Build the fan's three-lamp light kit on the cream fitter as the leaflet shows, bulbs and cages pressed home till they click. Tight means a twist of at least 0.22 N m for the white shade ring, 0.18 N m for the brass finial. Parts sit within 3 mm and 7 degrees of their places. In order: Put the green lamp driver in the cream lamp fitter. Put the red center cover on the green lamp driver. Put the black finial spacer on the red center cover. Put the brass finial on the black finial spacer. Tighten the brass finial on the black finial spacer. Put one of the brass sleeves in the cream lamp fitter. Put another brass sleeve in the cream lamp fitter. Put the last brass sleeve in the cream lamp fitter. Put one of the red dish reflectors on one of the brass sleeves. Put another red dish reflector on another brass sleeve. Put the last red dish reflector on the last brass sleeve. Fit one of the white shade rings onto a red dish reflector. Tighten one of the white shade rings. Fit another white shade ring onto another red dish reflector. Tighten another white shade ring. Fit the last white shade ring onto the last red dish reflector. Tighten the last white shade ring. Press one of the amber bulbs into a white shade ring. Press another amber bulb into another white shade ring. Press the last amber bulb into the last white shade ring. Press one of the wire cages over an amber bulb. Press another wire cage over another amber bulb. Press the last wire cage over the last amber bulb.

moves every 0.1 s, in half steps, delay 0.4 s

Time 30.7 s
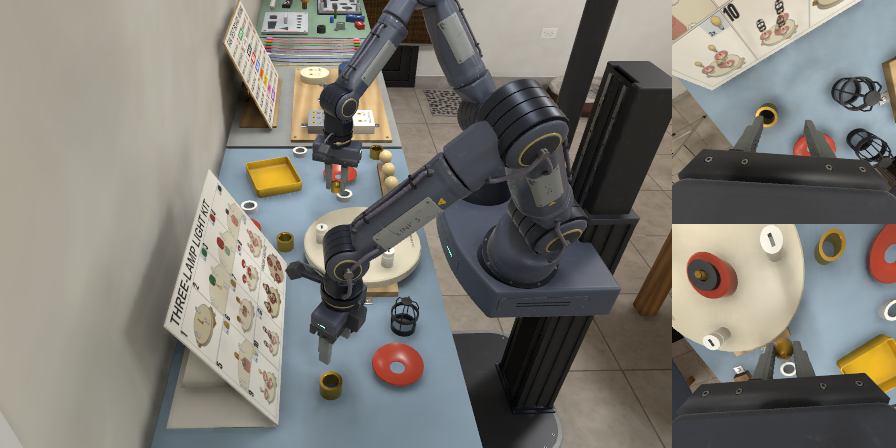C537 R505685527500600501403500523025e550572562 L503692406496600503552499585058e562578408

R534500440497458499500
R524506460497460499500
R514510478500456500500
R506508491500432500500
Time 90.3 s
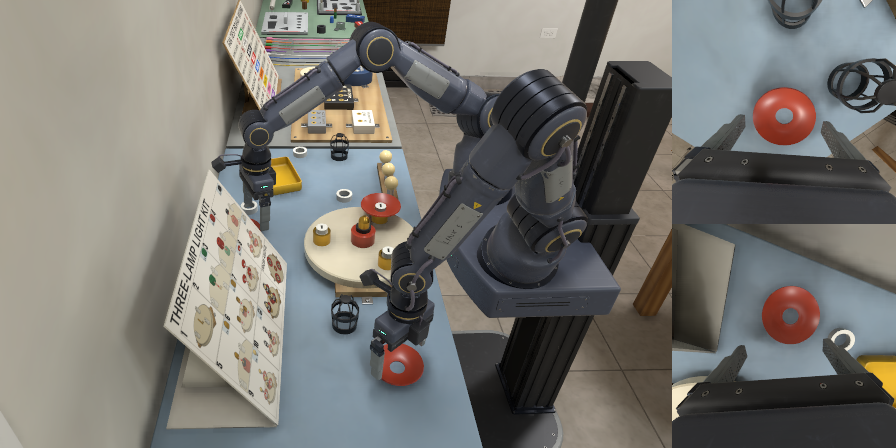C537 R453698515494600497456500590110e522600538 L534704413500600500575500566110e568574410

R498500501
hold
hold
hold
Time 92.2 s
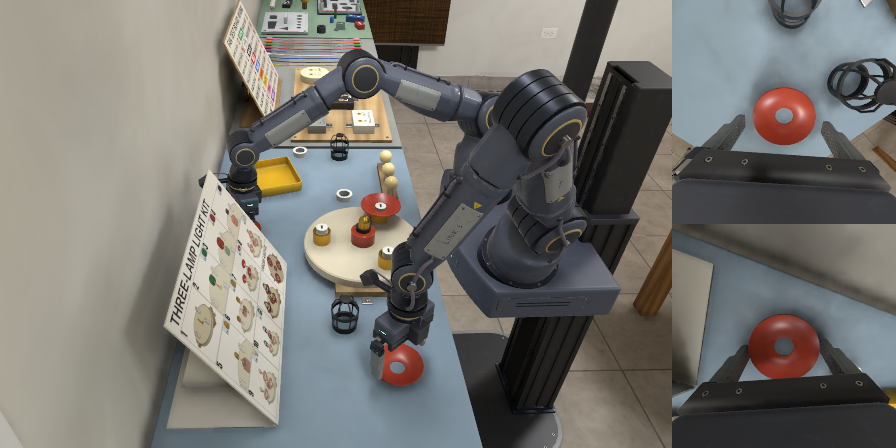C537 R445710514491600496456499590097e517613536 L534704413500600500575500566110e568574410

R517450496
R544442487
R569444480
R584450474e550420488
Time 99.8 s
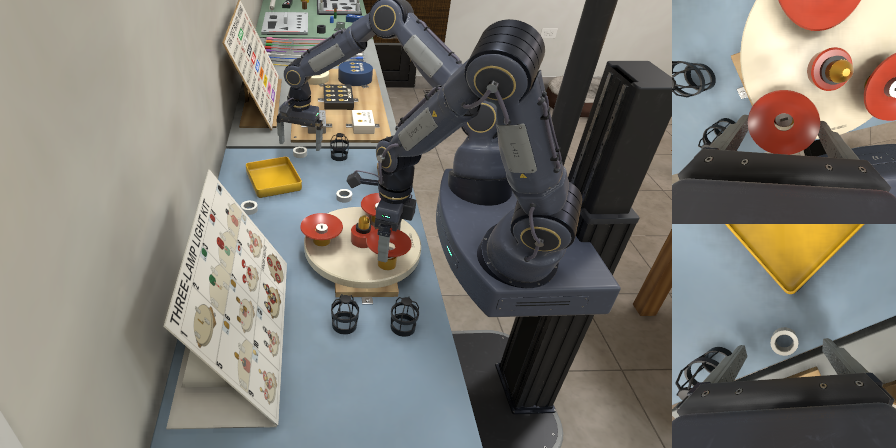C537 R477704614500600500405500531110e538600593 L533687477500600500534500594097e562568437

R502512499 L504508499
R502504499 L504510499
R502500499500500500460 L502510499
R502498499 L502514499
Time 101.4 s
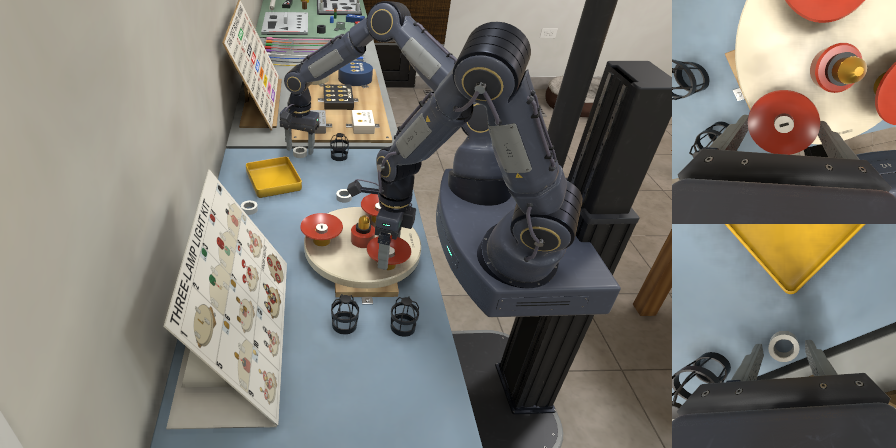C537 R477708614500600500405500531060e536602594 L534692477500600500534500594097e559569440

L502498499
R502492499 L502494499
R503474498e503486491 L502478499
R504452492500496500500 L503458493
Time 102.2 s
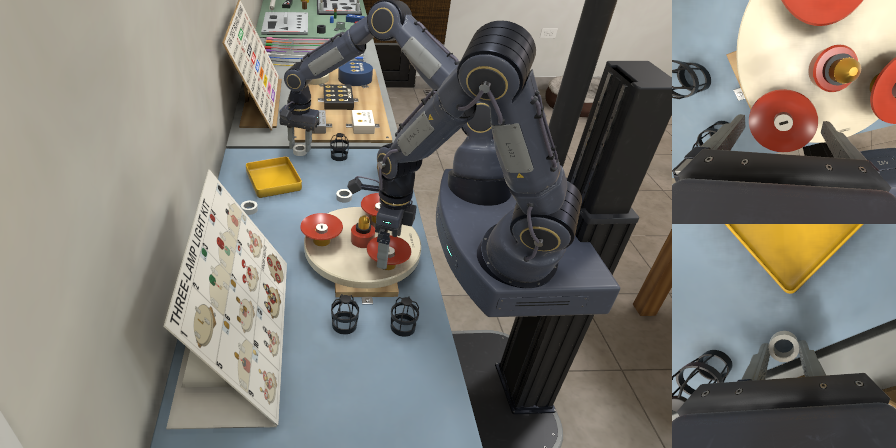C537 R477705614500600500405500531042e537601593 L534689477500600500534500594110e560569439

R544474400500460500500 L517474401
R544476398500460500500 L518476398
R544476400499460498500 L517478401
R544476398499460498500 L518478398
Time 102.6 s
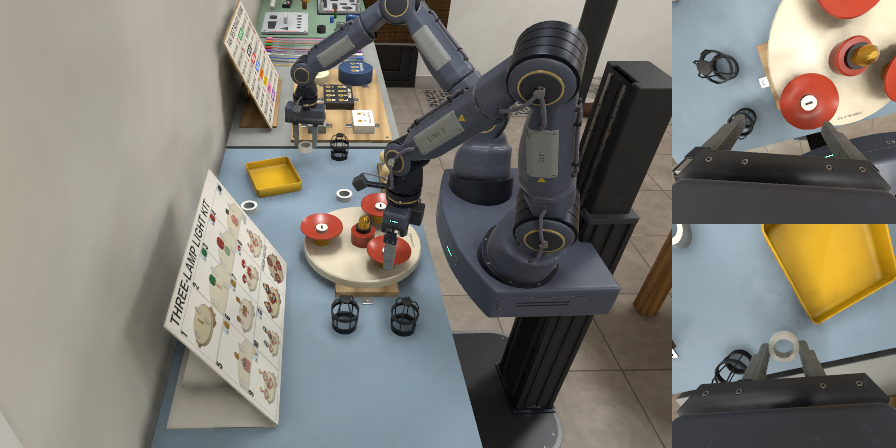C537 R483696600500600500400500509042e543590589 L536680463499600500534500594110e574565427

R544476400500460500500 L517480404
R544478400500460500500 L516484409
R544478400500460500500 L513490423
R544478398499460498500 L511494437
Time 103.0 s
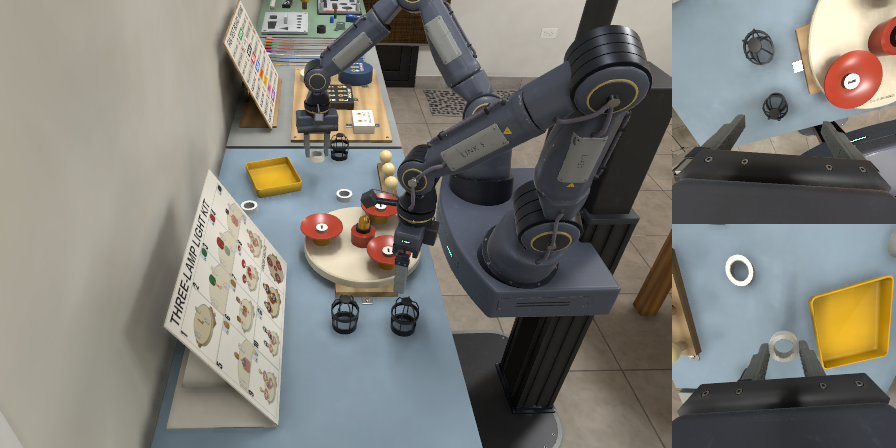C537 R492691578500600500402500480042e549581583 L539676442500600501534499594110e590563420

R544476400499460498500 L508502458
R545476399499460498500 L506508474
R544476400500460500500 L504506488
R544478400500460500500 L502502496
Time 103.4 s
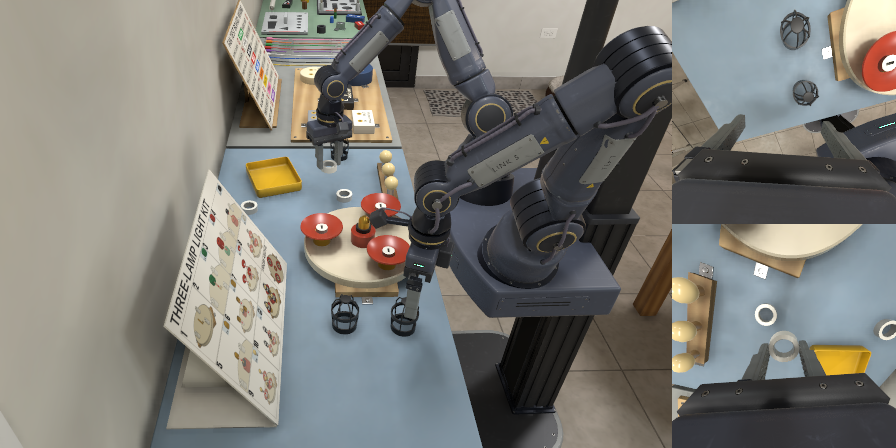C537 R500687557499600500412500452042e554575577 L542673424500600501534499594110e601563419

R544478400500460500500
R545478399499460498500
R545476399497460499500
R545476399497460499500
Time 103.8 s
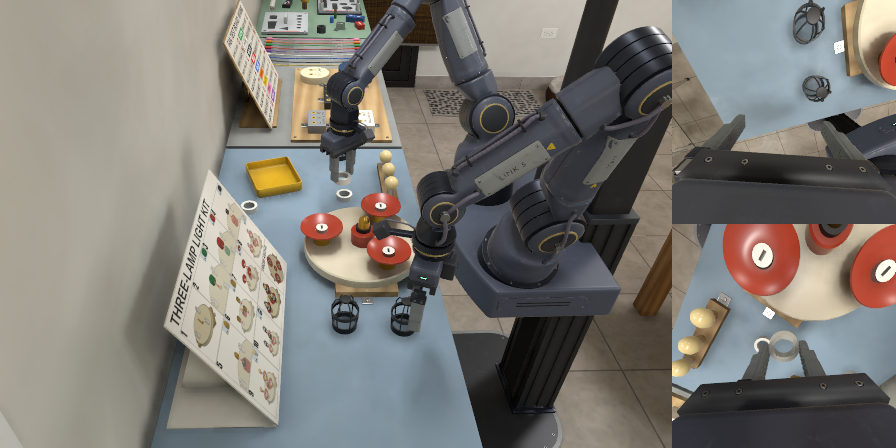C537 R509682536500600500430500429042e556571572 L543674419500600500534500594110e601563419

R545476399500458500500
R544478400500460500500
R544482400500460500500
R544490400499460498500
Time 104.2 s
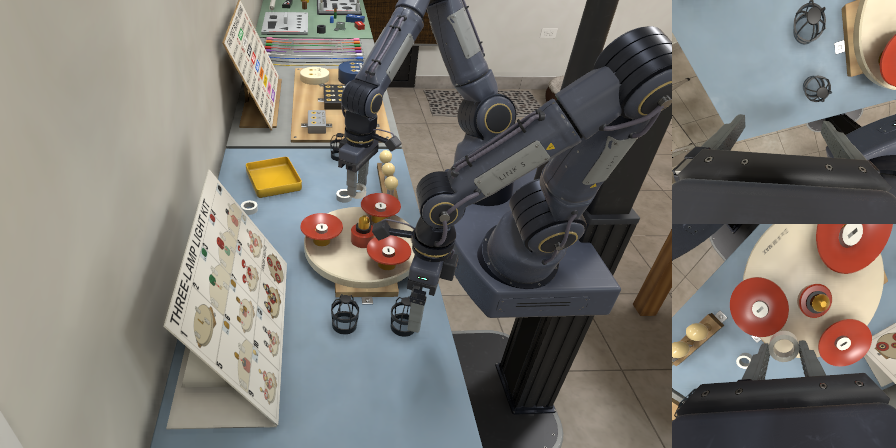C537 R518678515500600500453500412042e555570566 L542674419500600500534500594110e601563419

R542506406499460498500
R538524414497460499500
R529542439498460501500
R517550464498460501500e474524455
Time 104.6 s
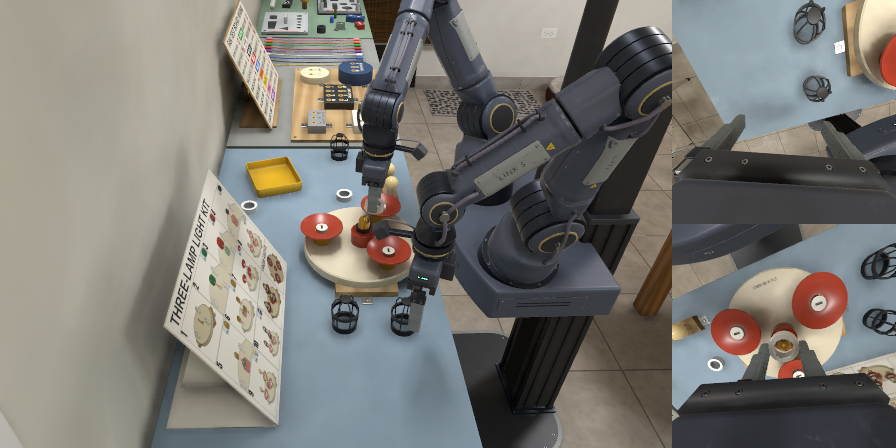C537 R527674494500600501481501402042e551571556 L542674419500600500534500594110e601563419

R507544486498460501500
R502530496498456501500
R502514503500436500500
R502504503500412500500
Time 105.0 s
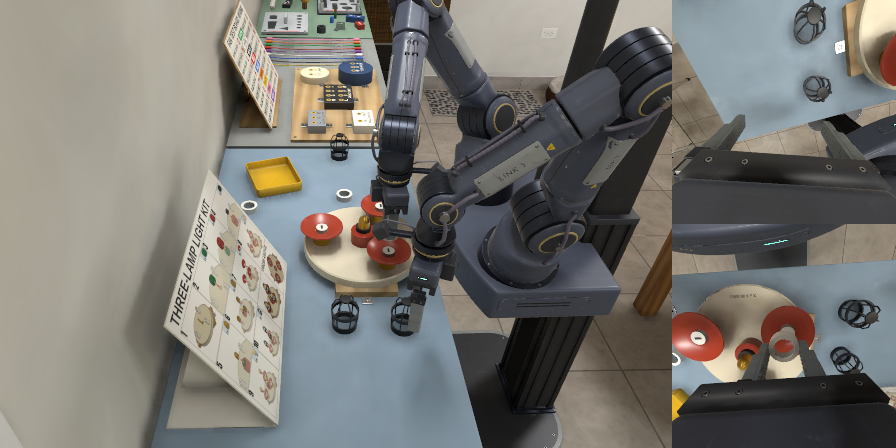C537 R533680478500600500510500401042e544576542 L542674419500600500534500594110e601563419

R501500502500402500500
R501498502500400500500
R503498501500398500500
R503500501499404498500
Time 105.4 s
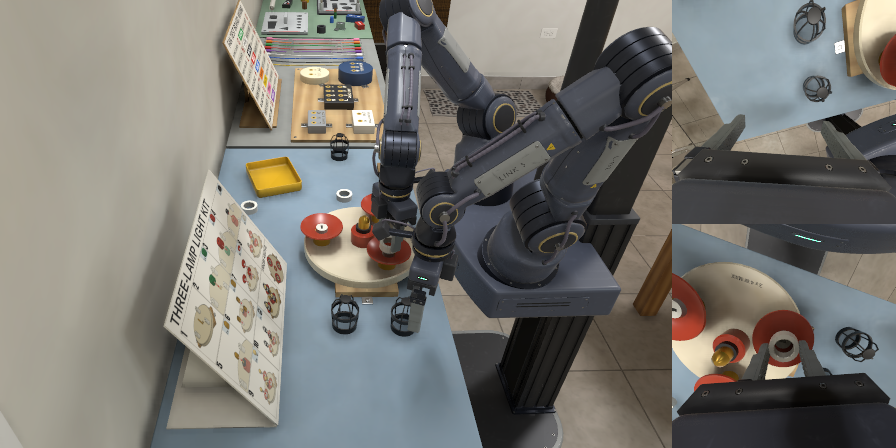C537 R534686477500600500549500413042e539580539 L542674419500600500534500594110e601563419

R502500503500440500500
R501498504500478500500
R501498502
hold
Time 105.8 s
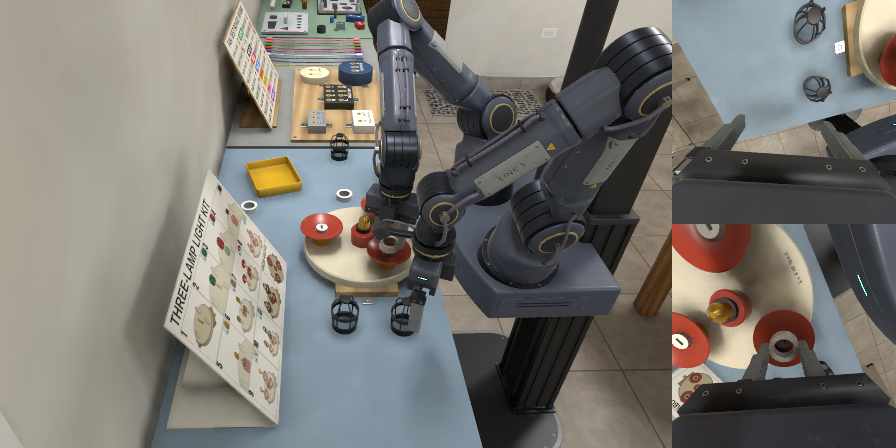C537 R534686477500600500595500468042e533585543 L542674419500600500534500594110e601563419

L501498502
hold
R502500503 L501498504
R503500505
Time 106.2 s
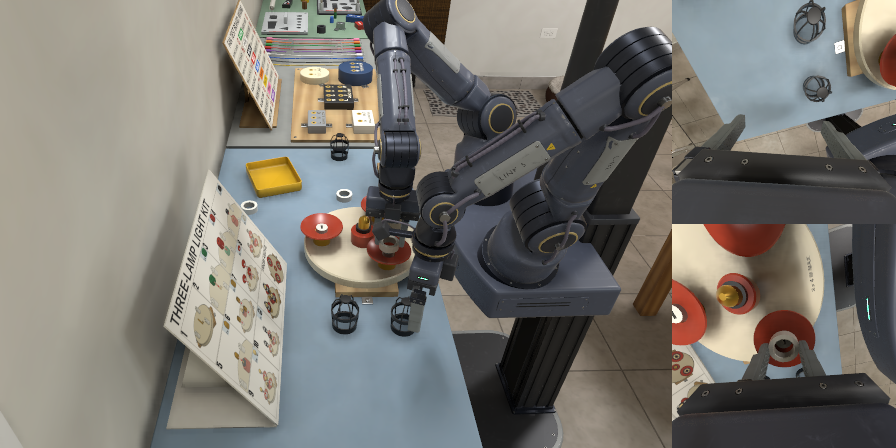C537 R534686477500600500599500486042e531587544 L542674419500600500534500594110e601563419

L501498504
hold
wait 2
R501502502
R501504502498498501500
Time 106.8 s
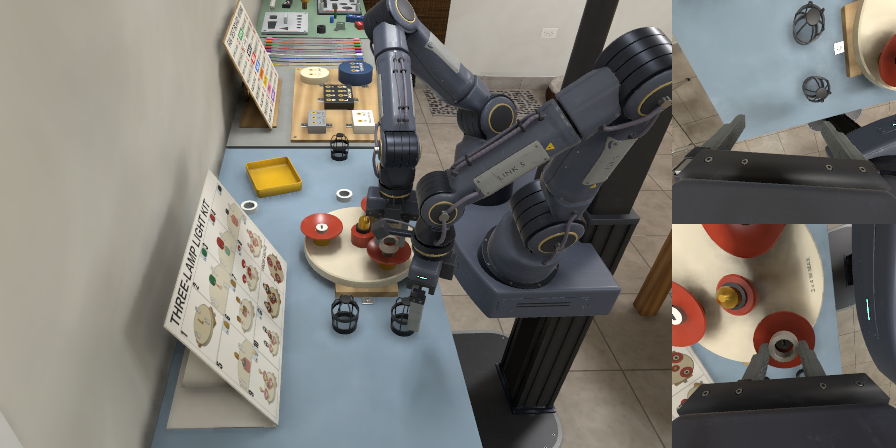C537 R534686477501600500599500486042e531587544 L542674420500600500534500594110e601563419

R501506502
R501508502
R503510501
R503510501
R503508501
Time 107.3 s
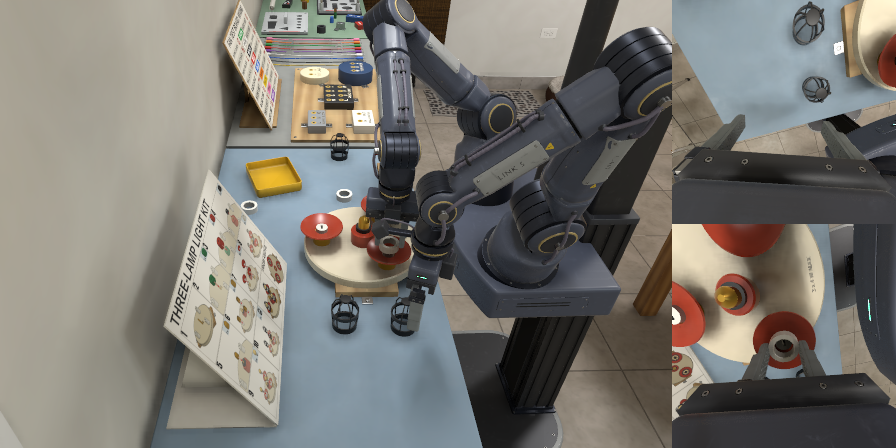C537 R534687477500600500599500486042e531587544 L542674420500600500534500594110e601563419

R501506502500508500500
R502502503500546500500
R502502503500588500500
R502502503500608500500
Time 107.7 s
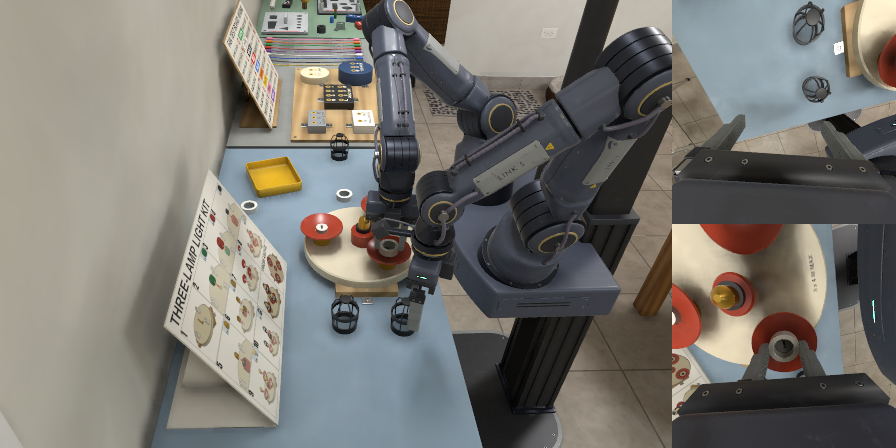C537 R534688477500600500599500486042e530588543 L542674420500600500534500594110e601563419

R504502502500612500500
R504502502500614500500
R504502502500614500500
R504502502500612500500
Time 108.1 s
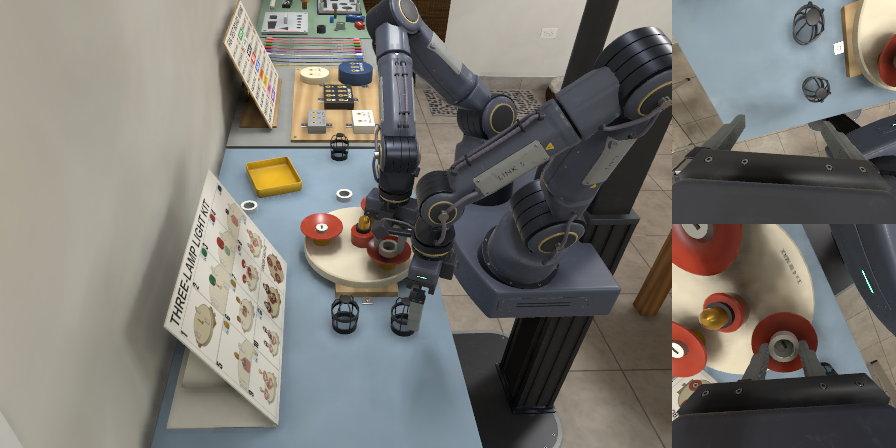C537 R534689477500600500590500456042e532586542 L542674420500600500534500594110e601563419

R506502501500614500500
R506502501499612498500
R506502501499614498500
R504500499500616500500
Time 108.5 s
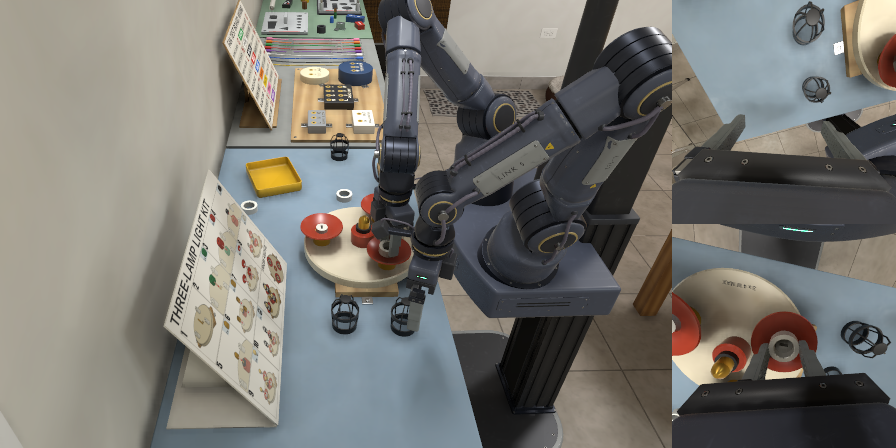C537 R533689477500600500520500402042e538581538 L542674420500600500534500594110e601563419

R504500499500612500500
R504500499499612498500e536484468
R504500499499614498500
R504500499500616500500
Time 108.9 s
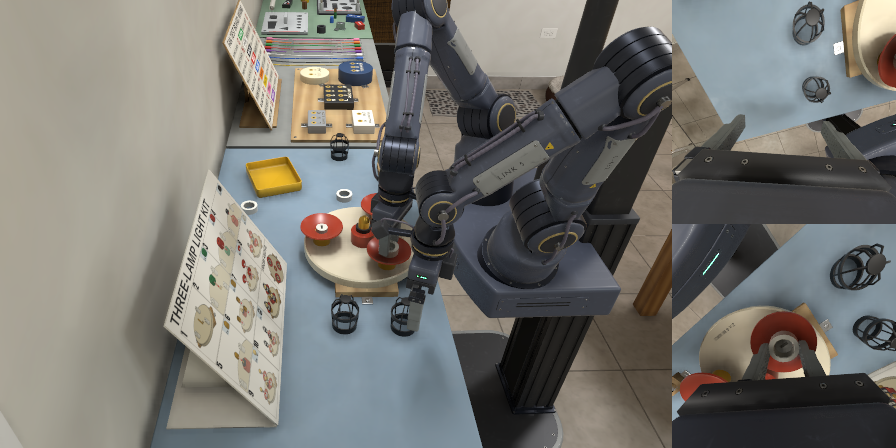C537 R533689477500600500443500418042e545576533 L542674420500600500534500594110e601563419

R503500498500614500500
R503500498500614500500
R503500498498616501500
R503500498498614501500
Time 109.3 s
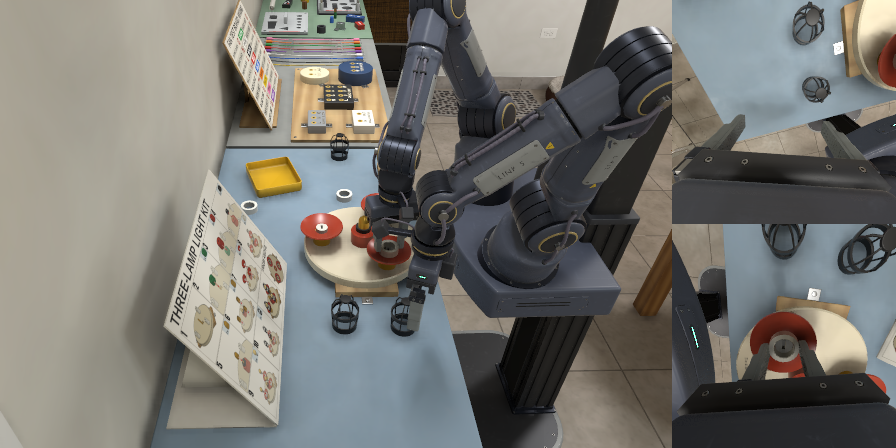C537 R534689477500600500401500484042e552573527 L542674420500600500534500594110e601563419

R502500499500614500500
R502500499500612500500
R502500499498616501500
R502500499498616501500
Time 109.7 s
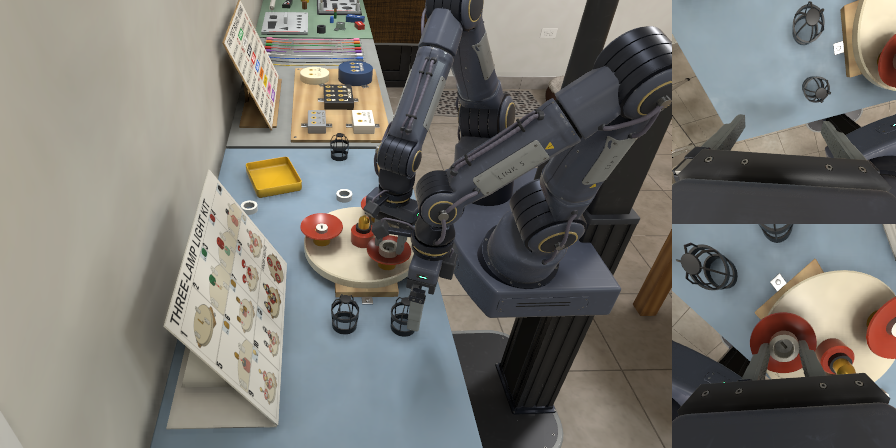C537 R534689477500600500422500562042e559571521 L542674420500600500534500594110e601563419

R502500499500614500500
R502500499500610500500
R501500502500612500500
R501500502500612500500
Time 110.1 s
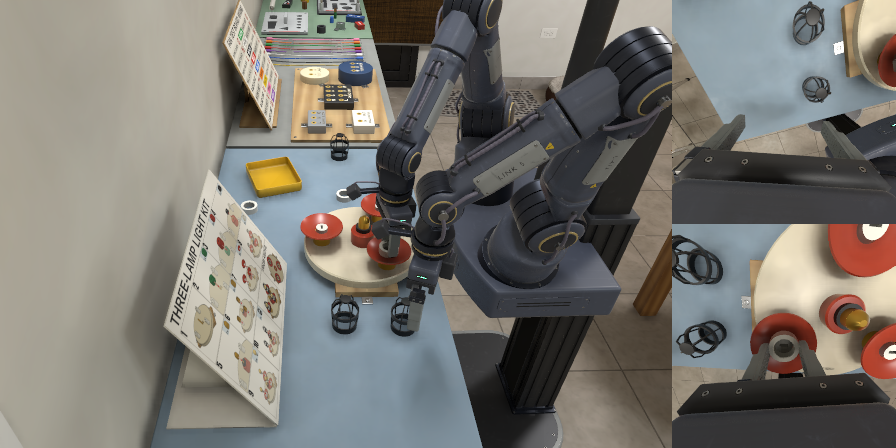C537 R534689477500600500492500600042e567570515 L542674420500600500534500594110e601563419

R501500502500612500500
R501500502500612500500
R501500502500612500500e547520459
R502500503500612500500
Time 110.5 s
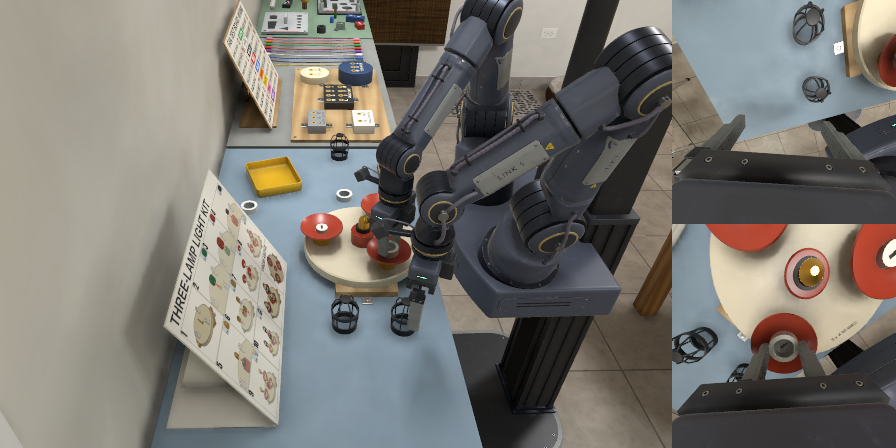C537 R534689477500600500566500575042e574571508 L542674420500600500534500594110e601563419

R504500502500604500500
R504498502500568500500
R504498502502524499500
R504498502502504499500
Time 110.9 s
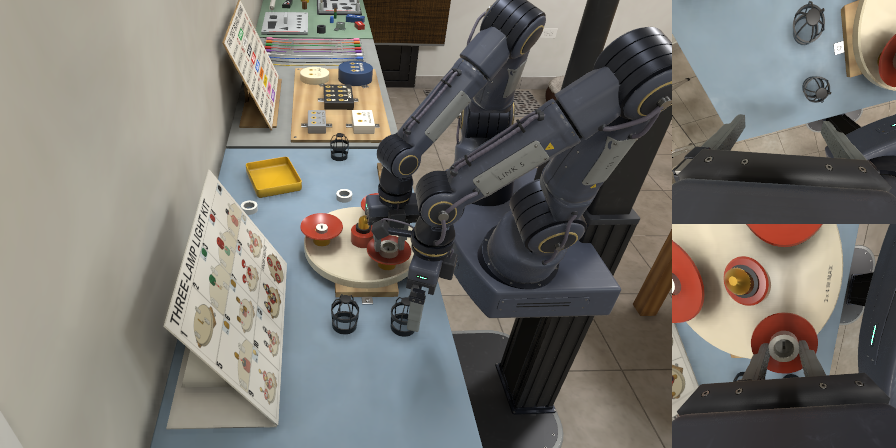C537 R534689477500600500600500503042e583574500 L542674420500600500534500594110e601563419

hold
hold
R504498502500498500513
hold
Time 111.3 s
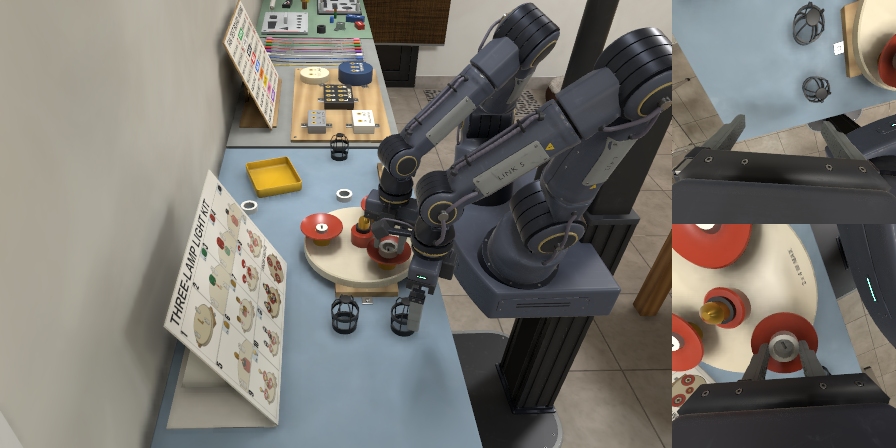C537 R533689477500600500593500463042e588577495 L542674420500600500534500594110e601563419

hold
hold
R501500502500492500500
R501500502500456500500
R501500502500414500500
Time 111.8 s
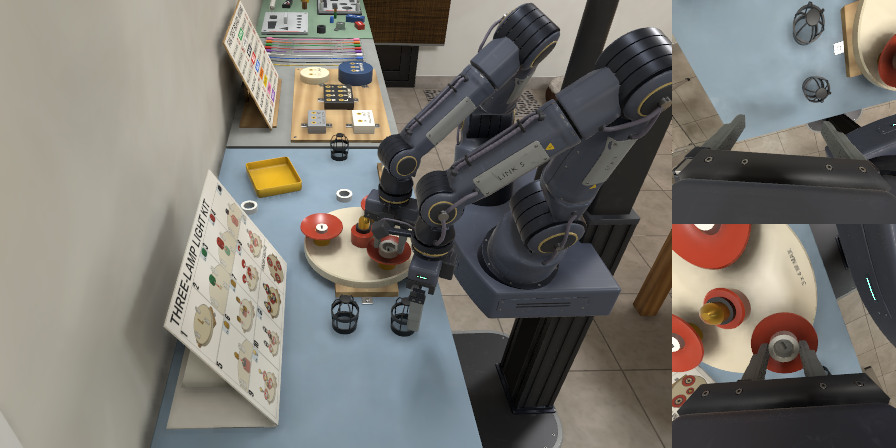C537 R534689477500600500593500463050e588577495 L542674420500600500534500594110e601563419

R502498503500392500500
R499498503498390501500
R501498502500390500500
R501498502500392500500
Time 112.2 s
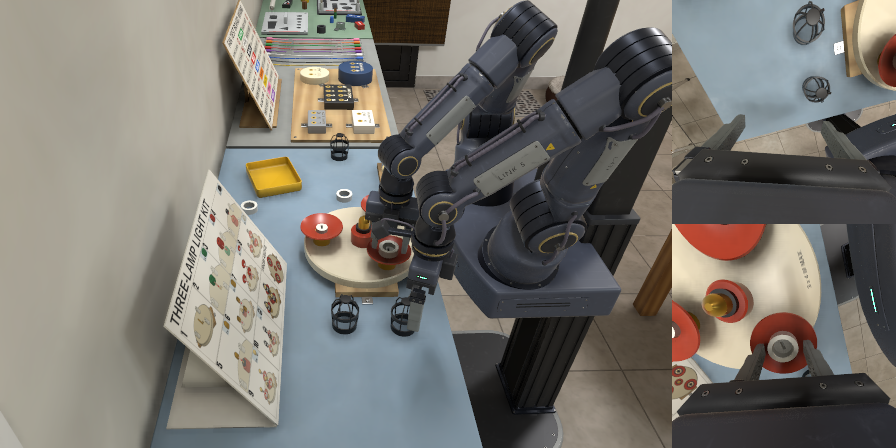C537 R534689477500600500599500483055e587577496 L542674420500600500534500594110e601563419

R501498502500392500500
R502498503500390500500
R502500503500392500500
R501500502500388500500
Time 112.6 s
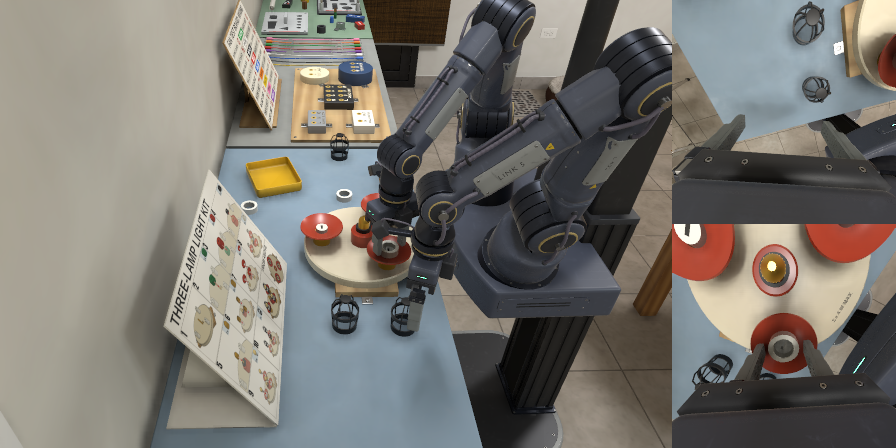C537 R534689477500600500581500559055e579572504 L542674420500600500534500594110e601563419

R501498502500392500500
R501498502500392500500
R502498503500392500500
R502498503500392500500
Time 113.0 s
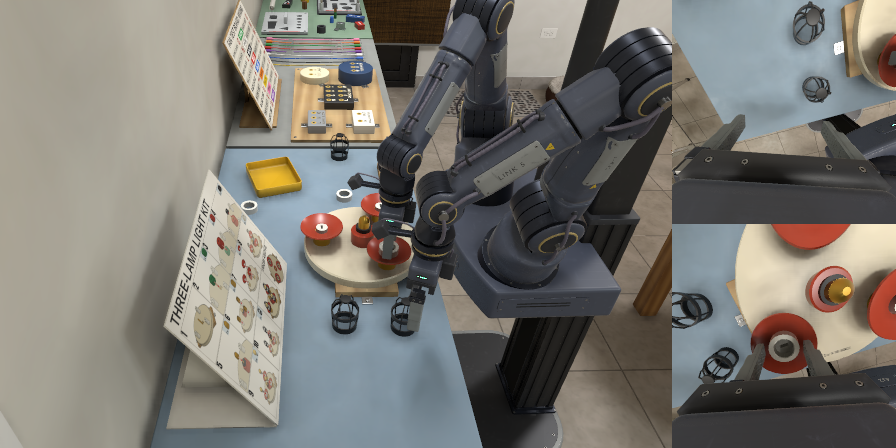C537 R534689477500600500513500599055e571571511 L542674420500600500534500594110e601563419

R503498501500392500500
R503500501500392500500
R501500502500390500500
R502500503500390500500e468508524
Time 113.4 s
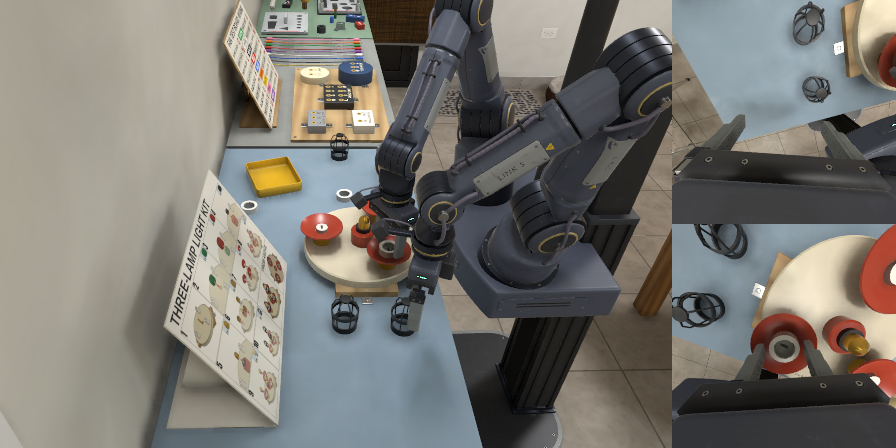C537 R534689477500600500438500579055e563570518 L542674420500600500534500594110e601563419

R502498503500388500500
R501498502500390500500
R501500502500390500500
R501500502500388500500
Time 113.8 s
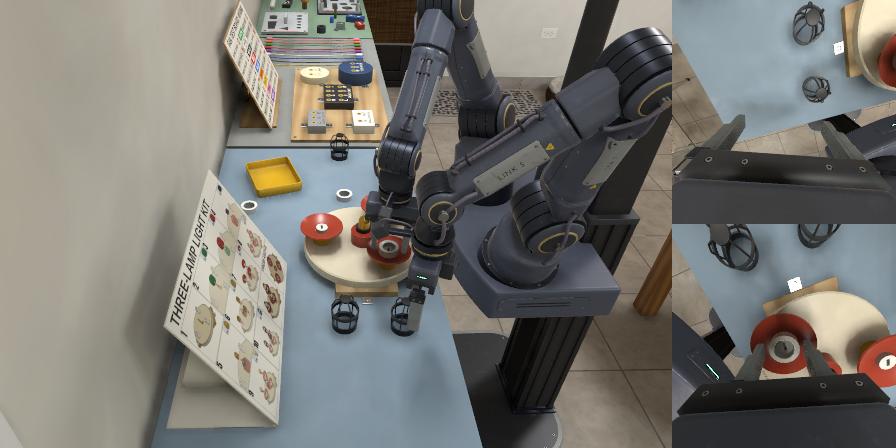C537 R534689477500600500401500512055e556572524 L542674420500600500534500594110e601563419

R503500501500388500500
R501498502500390500500
R501498502500390500500
R502498503500390500500
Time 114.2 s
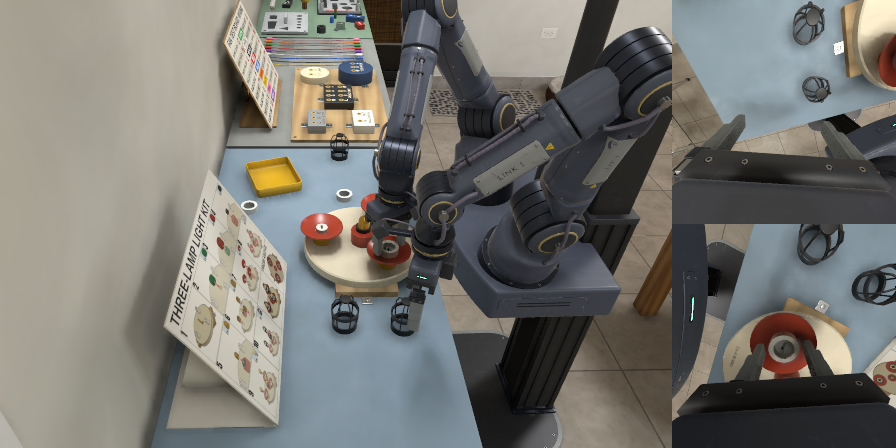C537 R534689477500600500416500445055e549574529 L542674420500600500534500594110e601563419

R502500503500390500500
R501500502500398500500
R501500502500436500500
R503498501498476501500
